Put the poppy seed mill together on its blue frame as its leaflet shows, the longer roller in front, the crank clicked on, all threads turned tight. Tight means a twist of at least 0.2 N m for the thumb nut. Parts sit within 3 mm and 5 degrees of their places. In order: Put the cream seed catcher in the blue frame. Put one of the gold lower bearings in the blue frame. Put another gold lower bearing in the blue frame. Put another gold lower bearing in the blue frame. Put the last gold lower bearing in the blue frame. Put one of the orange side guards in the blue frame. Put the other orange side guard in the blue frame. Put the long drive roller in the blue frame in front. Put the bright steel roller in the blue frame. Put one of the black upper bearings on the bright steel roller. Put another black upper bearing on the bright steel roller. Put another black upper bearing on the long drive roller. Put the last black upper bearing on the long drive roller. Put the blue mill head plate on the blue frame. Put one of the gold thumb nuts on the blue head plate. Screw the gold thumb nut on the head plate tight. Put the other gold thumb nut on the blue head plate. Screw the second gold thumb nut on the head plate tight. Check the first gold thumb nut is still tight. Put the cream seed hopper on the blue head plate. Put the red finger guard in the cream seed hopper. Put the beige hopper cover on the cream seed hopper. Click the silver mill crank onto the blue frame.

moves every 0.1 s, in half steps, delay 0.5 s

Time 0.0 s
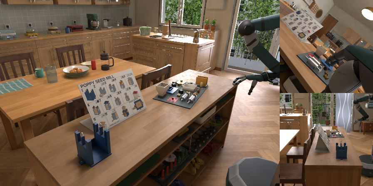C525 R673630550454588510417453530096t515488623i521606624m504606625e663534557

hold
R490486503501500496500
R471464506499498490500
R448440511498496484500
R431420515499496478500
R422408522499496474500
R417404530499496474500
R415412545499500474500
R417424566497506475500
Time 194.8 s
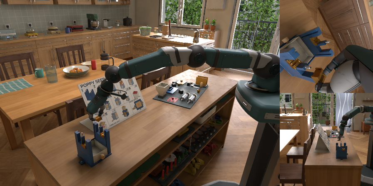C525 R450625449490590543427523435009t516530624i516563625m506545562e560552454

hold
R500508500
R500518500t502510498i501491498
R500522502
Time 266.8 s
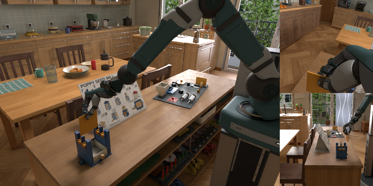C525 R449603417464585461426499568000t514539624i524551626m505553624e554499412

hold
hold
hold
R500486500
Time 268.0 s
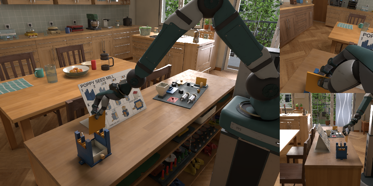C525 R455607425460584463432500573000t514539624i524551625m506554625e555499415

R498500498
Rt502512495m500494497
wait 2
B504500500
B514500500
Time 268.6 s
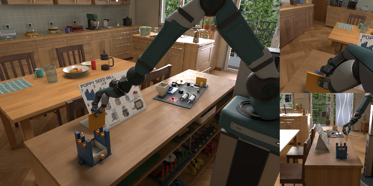C525 R455606425460584463432500573000t514539624i524551625m506554625e556498415

B524500500
B525500499
B515500499
hold
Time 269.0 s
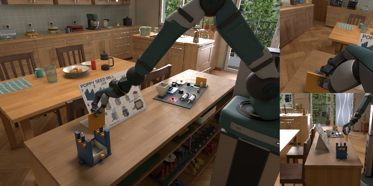C525 R455606425460584463431500573000t515539623i524551625m506554625e556498415

hold
hold
hold
hold
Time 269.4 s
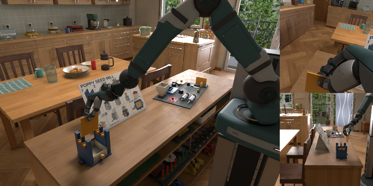C525 R448606417460584463431500573000t515539623i524551625m506554625e550498408

hold
hold
hold
R512500518498504500500
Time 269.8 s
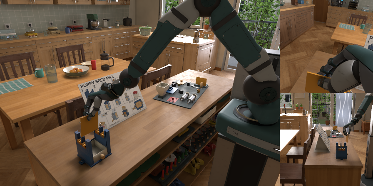C525 R449606418460584463432500573000t515539623i524551625m506554625e549498408

R524502535496510499500
R525510540496512499500
R522522535498510498500
R513530522498506498500
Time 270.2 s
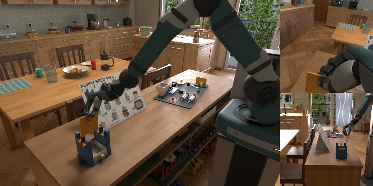C525 R449606418460584463432500573000t515539623i524551625m506554625e549498408

R505528509
R502518502t503512496m499493496
R500506502
hold
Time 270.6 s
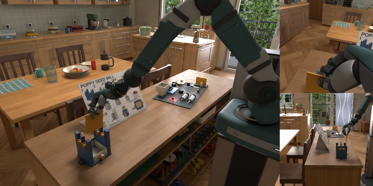C525 R453607425458583464437502577000t515539623i524551625m506554625e551497410

R500500500
hold
R502506498503498504500
R502510498505496509500
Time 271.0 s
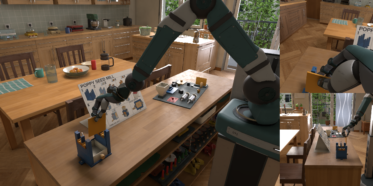C525 R454612427458583464438503578000t515539623i524551625m506554625e548500411

R502508498503498506500
hold
hold
hold
hold
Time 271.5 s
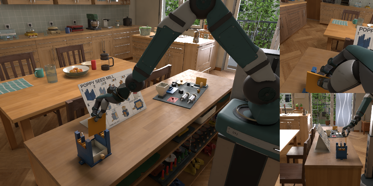C525 R454613427457583464438501578000t515539623i524551625m506553625e548500411

R500500498
R500500498502500502500
hold
R500502500500500500500
R500504500
R500504500
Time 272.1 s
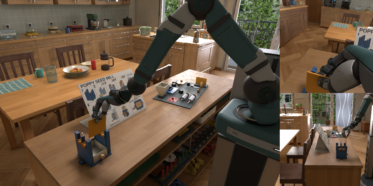C525 R454614426455582465437498578000t515539623i524551625m506553624e547501412

R500502500
hold
hold
R498502502501500496500
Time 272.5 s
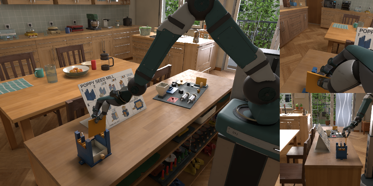C525 R454614426454582466437497577000t515539623i524551625m506553624e547501412

R497504504499500492500
R498506502
R498506500500500498500
R500504500
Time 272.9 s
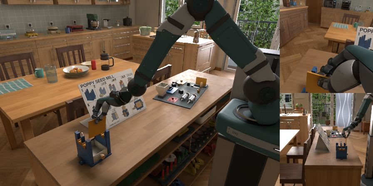C525 R454615426454582466437497577000t515539623i524551625m506553624e547501412

R500504500
R500504500
R500504500
hold
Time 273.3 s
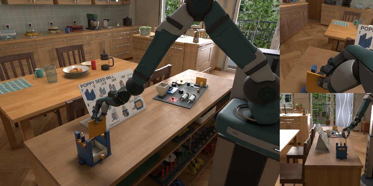C525 R454616427458584465437500577000t515539623i524551625m506553624e546502412

hold
hold
R498520498
R497542496
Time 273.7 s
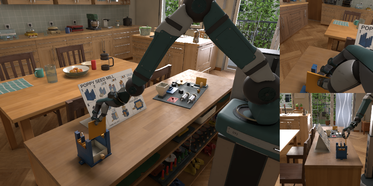C525 R454617427458584465437500577000t515539623i524551625m506553624e545502412

R495554493500500500500t501512496i497493497m500494498
R497558496
R498556498500500500500
R500554498
R500540500
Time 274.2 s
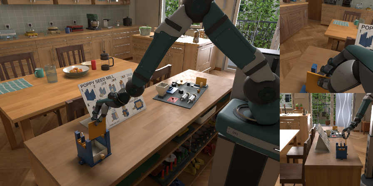C525 R454619427458584465436500577000t515539623i524551625m506553624e544503412

R500524500
R500510500
hold
hold
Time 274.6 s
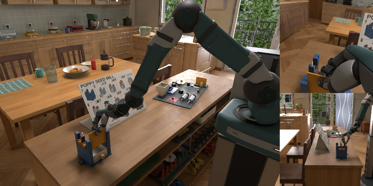C525 R453631426458584465436501577000t515539623i523551625m506553625e537512414

Rt501506498i499496499m500497499
Rt499500500i500501500m500499500
Rt500498500i500502500m500502500
Rt500496500i500505500m500504500
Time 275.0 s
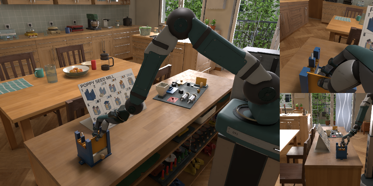C525 R453637426458584465436500577000t515539624i523551625m506553625e534516414

Rt500494500i501509500m500508500
Ri500508500
Rt501498500i500505500m500504500
Ri500502500
R500486500
R500460500t500500501
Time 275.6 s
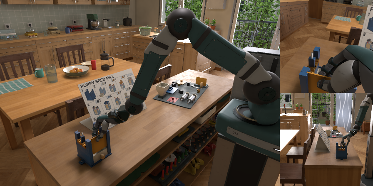C525 R453637426458584465436501577005t514535624i523555625m506556625e534516414

R502440500
R502436500
R500452498
R498478498
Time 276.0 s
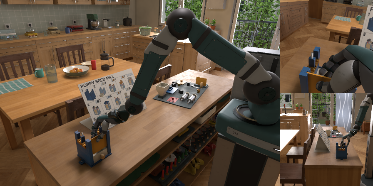C525 R453637426458584464436501577014t515532624i523561625m506561625e534516414

hold
hold
R503478508500502500500t500497500i500503500m500503500
R511460524500504500500
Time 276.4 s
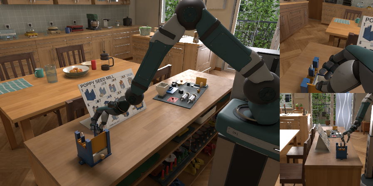C525 R453625426458583465436500577015t515532625i523561625m506561625e540508413

R525464558500512500500
R538480592500518500500
R544490611500522500500
R547496619500524500500
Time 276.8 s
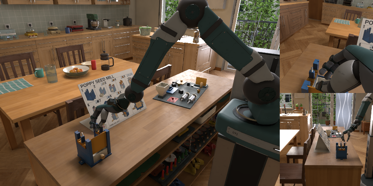C525 R453623426458584465436501577015t515532625i523562625m506562625e541506413

R549498621500526500500
R548498623500526500500
R548500625502526500500
R550500626502524500500
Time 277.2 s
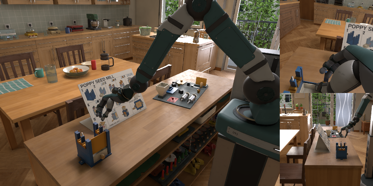C525 R459616441454583469445500583020t515529625i524564625m506564625e547502416

R552500626502524500500
R550500624500524500500
R550502624500524500500
R550500624502522500500
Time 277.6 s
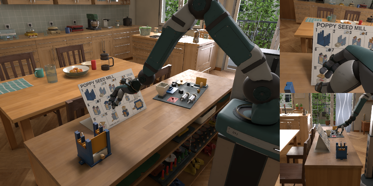C525 R469615467449583478462501592021t515529625i524564625m506564625e552501426

R552500624502522500500
R552500624500522500500
R552502624500520500500
R550500624502520500500
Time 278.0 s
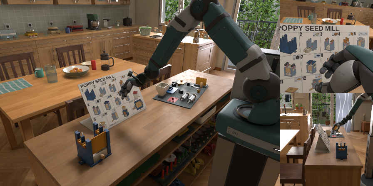C525 R479616493446583488479501598021t515529625i524564625m506564625e556503436

R547498615502518500500
R543500602502516500500
R536500579502512500500
R525500556502508500500
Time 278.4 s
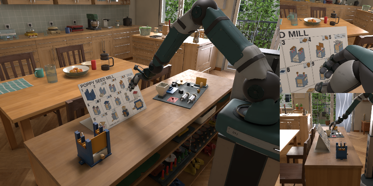C525 R490616520444583497495501600021t515529625i524564625m506564625e560508446

R514500528
R507500511
hold
hold
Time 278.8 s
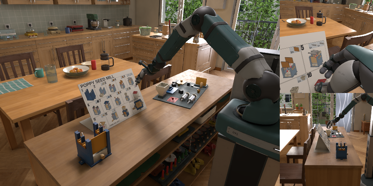C525 R499616544444583504507500600021t515529625i524564625m506564625e564515456

hold
B494500500
B485500499
B474500499
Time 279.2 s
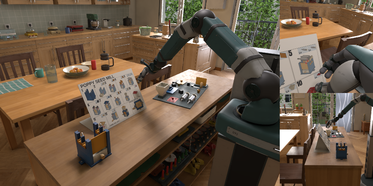C525 R501616549444583506510500600021t515529625i524564625m506564625e565518459

R504500503 B463500499
B454500499
B447500498
B441500498
B437500498
